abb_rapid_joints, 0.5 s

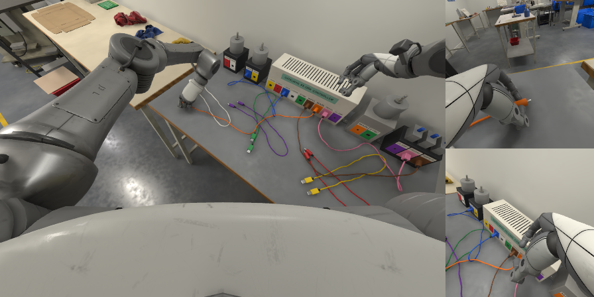R joints 107 107 -115 116 -94 36 -124, 531 -392 1048, 9 33 -94, 96 -26 0, 13, tips 16 30 122, 18 71 123, 7 47 80, -11 44 71. L joints 84 18 -110 35 -81 103 11, 671 190 830, 19 36 -91, 88 -47 0, 1, tips 18 -38 121, 19 -64 122, 7 -47 69, -11 -45 61. Torso joints 711. Base. Head 0 62. Camera 121 -3 1390, 47 0 -88, 0 -100 0
T_ROB_R: MoveAbsJ [106.5,107.1,-115.2,116.3,-94.5,35.6,-124.5], vmax, fine, tool0;
T_ROB_R: g_MoveTo 13.0;
T_ROB_R: Set_thumb [16.3,30.2,122.0];
T_ROB_R: Set_index [17.7,71.4,123.4];
T_ROB_R: Set_middle [7.0,47.3,79.7];
T_ROB_R: Set_ring [-10.8,43.6,71.2];
T_ROB_L: MoveAbsJ [83.8,17.7,-110.1,35.1,-80.7,103.1,10.5], vmax, fine, tool0;
T_ROB_L: g_MoveTo 0.8;
T_ROB_L: Set_thumb [17.8,-38.4,121.0];
T_ROB_L: Set_index [18.9,-63.6,122.4];
T_ROB_L: Set_middle [6.6,-47.2,68.9];
T_ROB_L: Set_ring [-10.9,-44.6,61.4];
Set_torso [711.2];
Set_base [0.0,0.0,0.0];
Set_head [-0.1,61.9];

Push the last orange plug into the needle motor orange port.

T_ROB_R: MoveAbsJ [106.6,107.2,-115.1,116.3,-94.2,35.7,-124.7], vmax, fine, tool0;
T_ROB_R: g_MoveTo 12.7;
T_ROB_R: Set_thumb [16.0,30.4,122.0];
T_ROB_R: Set_index [17.1,71.4,123.4];
T_ROB_R: Set_middle [7.0,47.4,79.9];
T_ROB_R: Set_ring [-10.8,43.6,70.6];
T_ROB_L: MoveAbsJ [91.6,30.2,-108.8,65.2,-75.7,103.6,27.1], vmax, fine, tool0;
T_ROB_L: g_MoveTo 0.0;
T_ROB_L: Set_thumb [18.7,-51.0,116.4];
T_ROB_L: Set_index [21.7,-51.8,116.7];
T_ROB_L: Set_middle [6.6,-47.9,67.8];
T_ROB_L: Set_ring [-10.9,-46.6,60.4];
Set_torso [709.9];
